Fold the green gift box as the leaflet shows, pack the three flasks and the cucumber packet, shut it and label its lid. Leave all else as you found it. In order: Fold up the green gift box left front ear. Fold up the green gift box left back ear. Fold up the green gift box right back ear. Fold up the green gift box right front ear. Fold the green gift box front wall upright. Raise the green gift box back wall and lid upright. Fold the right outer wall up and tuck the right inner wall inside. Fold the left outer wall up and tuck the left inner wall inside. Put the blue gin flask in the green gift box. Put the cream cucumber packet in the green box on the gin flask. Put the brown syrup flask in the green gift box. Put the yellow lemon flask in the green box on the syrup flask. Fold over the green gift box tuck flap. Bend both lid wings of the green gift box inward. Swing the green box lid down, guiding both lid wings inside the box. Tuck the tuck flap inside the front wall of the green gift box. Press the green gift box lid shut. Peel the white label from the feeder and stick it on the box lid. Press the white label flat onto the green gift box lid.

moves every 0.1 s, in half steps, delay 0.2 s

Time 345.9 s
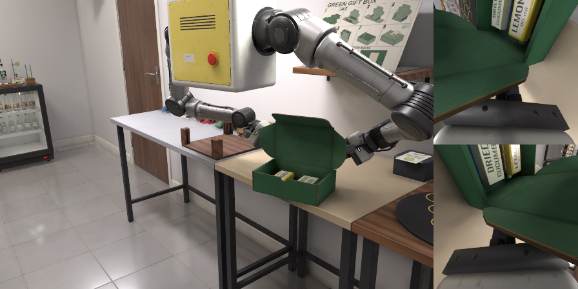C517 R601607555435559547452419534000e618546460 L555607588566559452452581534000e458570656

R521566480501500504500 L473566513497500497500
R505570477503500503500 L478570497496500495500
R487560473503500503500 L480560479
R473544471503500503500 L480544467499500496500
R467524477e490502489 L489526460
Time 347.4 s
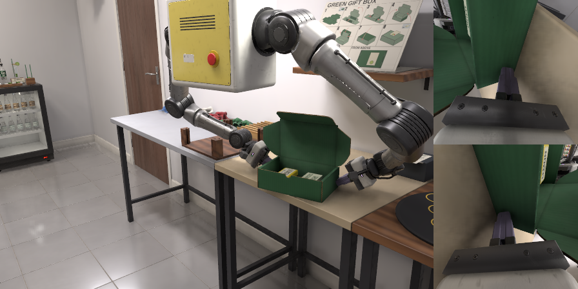C517 R604627554433555550455417533000e612557465 L555627591568554451456584533000e458572654

R541500571501502502500 L557500563
R534500563 L549500553
R525500551 L541500541
R514500535 L530500528
R507500521 L518498517
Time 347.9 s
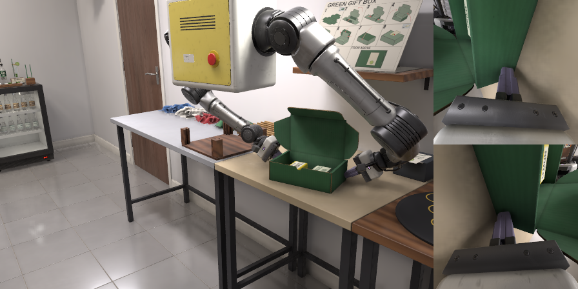C517 R616627571433555550456417533000e616563480 L567627608567554450456584532000e476560667

R513500502 L498498513
R525494485e510488499 L479494520
R545474472e519474487 L461476536500500500500
R557454468e525466479 L451454544
R551436475499500498500 L459434541501500502500
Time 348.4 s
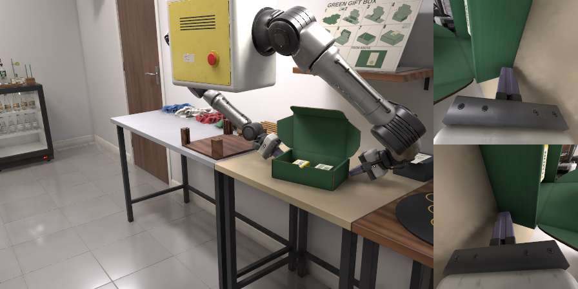C517 R624624570433555550456416533000e618562484 L565625615567554449456584533000e479551673

R536422482497500499500 L472422530503500503500
R524414490497500497500 L485416520
R516412497497500497500 L496412512501502504500
R507412502497500497500 L502410506501502504500
R502414506 L505412503503500503500e493448517
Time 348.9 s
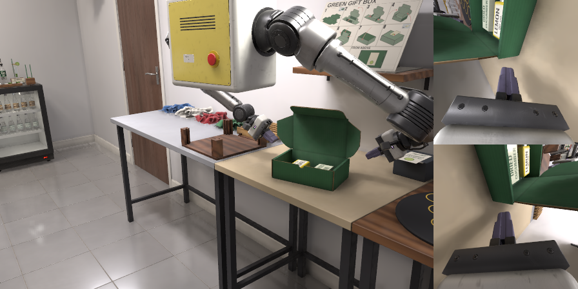C517 R632606566434557550455418534000e624553478 L558606622566556450455583534000e469537681

R497430505499500498500 L504432499e494460513
R496450506 L506450498e498474507
R497474503 L504474499
R498492501
hold
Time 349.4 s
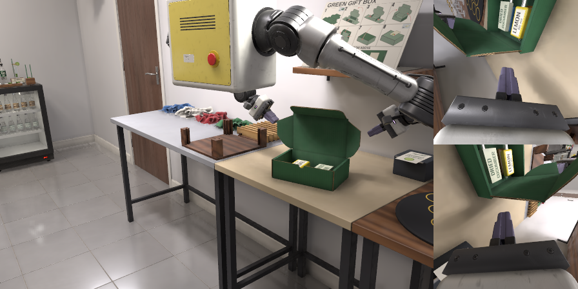C517 R633587567436559549453419536000e627543473 L559587623565559451453581535000e467525685

hold
R487502504 L507502489
R473502507 L511502477
R464502512 L520502470
R463502517 L528502470
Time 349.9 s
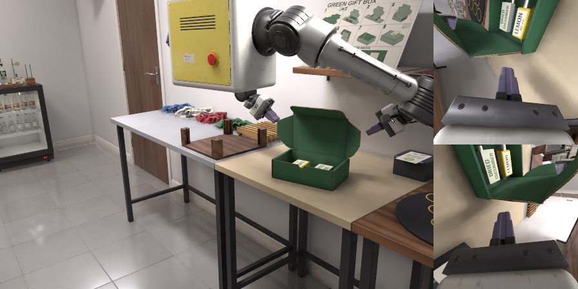C517 R631587568435559549453419535000e627543472 L560587621565559451453581535000e468526685

R463502523 L533502472
R464502525 L533502472
R466502524 L530502475
R472502522 L529502480
R478502522 L527502485500500500500
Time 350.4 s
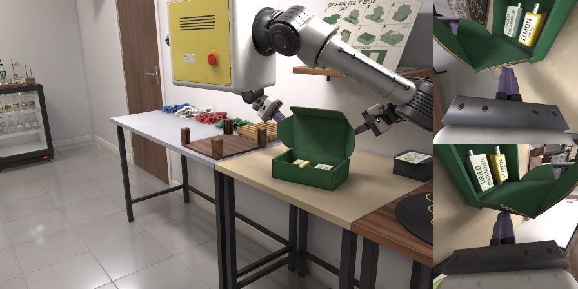C517 R621588573436559549453419536000e626546473 L568588613565559451453581535000e474535682

R483502518 L522502490
R490504514 L515502495
R491504510 L511502496
hold
hold
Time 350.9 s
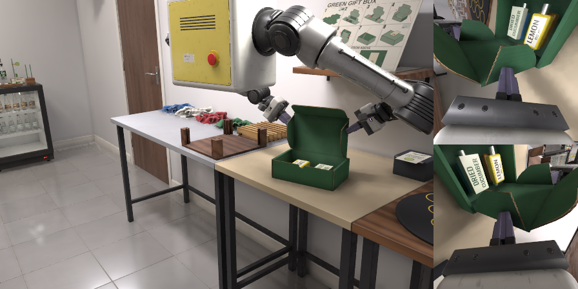C517 R617588577436559549453419536000e626548476 L573588611564559451453581535000e480538680

R485506499500498500500 L502504487
R478508491 L495506479
R468512475e497490478 L483510463500500500500e494530487
R458516463 L473516452e490538482
R452526457 L468524443
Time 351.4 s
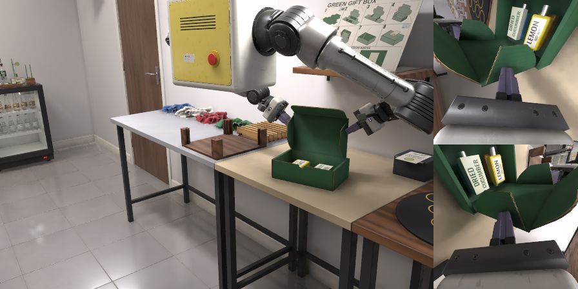C517 R616588576436559549452420535000e626547475 L571588609565559452453581536000e479540680

R451534455 L468532441
R452542457 L470542443
R454548463 L474548448
R460552469 L479550456
R465552476 L485550463
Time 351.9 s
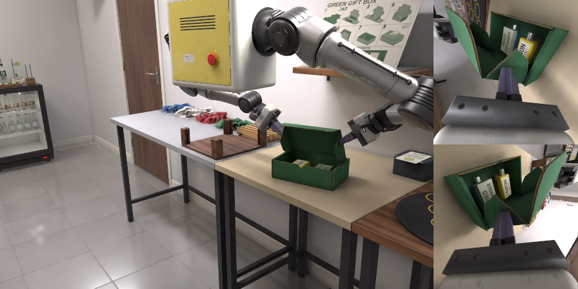C517 R607595563436559549453419535000e623543464 L562595597565559452453581536000e472551673

R472548484 L490546472
R476540491 L495538479
R482528498 L499526485
R485516501 L503516489e511506496
R487510504
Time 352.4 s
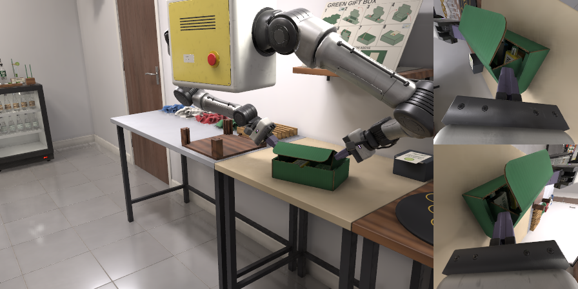C517 R602606556436559549452420536000e619544460 L557606590565559452453581536000e467561666

hold
hold
hold
R492492509 L508492499
R496482514 L511480503
R503470520501498502500 L516468509
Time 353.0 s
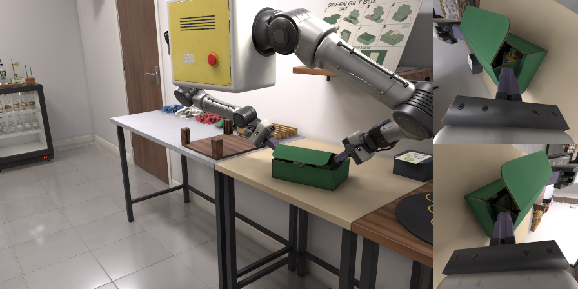C517 R601607556436560549452420536000e619545460 L557607590565559452453581536000e468561666

R508464523 L520462515
R513470515 L511468520
R523478505502494499540 L496474518
R549478502501474497540 L472472503499500498500
R575478504502452493540 L453468486501498497500
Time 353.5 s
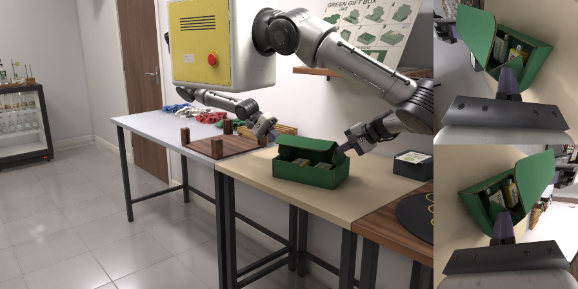C517 R604600559436559548453419536000e621543461 L559600594565559452452581535000e469557670

R579488522501442491540 L458474476507490496500
R568502540501438491540 L471484470511484494500e461544458
R545514559501436491540 L478492465513480494500e470552447
R522520573501436489540 L482492464514478491500e473558437
R489520575501436489540 L483492463514478491500
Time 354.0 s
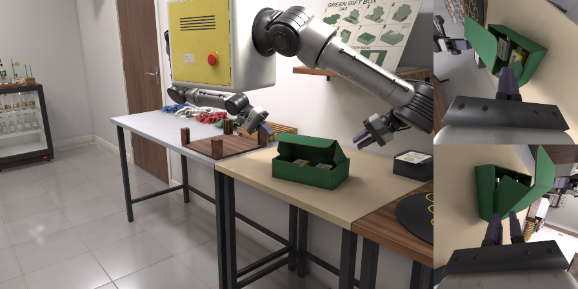C517 R621596564425563520438422512021e628548480 L550593590569559459453581536000e459560666

R462518570501438489540 L483494461514480491500
R448514566501442489540e496504613 L487494462514480491500
R444512567501444491533e501484611 L492494463515478493500
R444510567501444491500e503470615 L504492461513482494500
R446510565501442491500e493468616 L515492457509486495500
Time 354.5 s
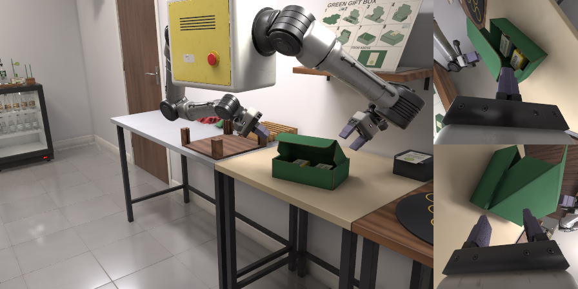C517 R617601583431569478436428473066e630554515 L546591580580557481452580537000e453575647

R446510567501444491500e481468618 L531494454505492496500
R446512558501448491500e475468608 L547494452
R447516505502468493500e490488539 L558494453
R449522454501490497500e507510470 L561494454
R460528437 L556496454
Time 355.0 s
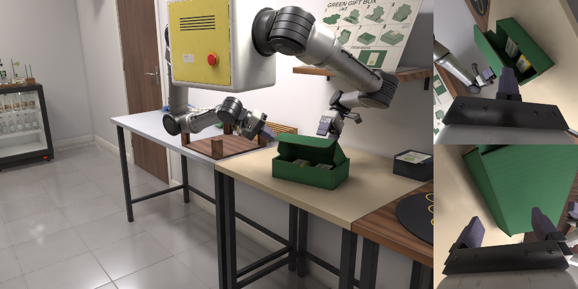C517 R601604600457574448453433442090e626545546 L552589568584555494451579537000e460587629

R473526458 L549496463
R486516484 L537496479e542506473
R492508494 L525498487e531502485
R494506496 L509500490e515500493
R495504497
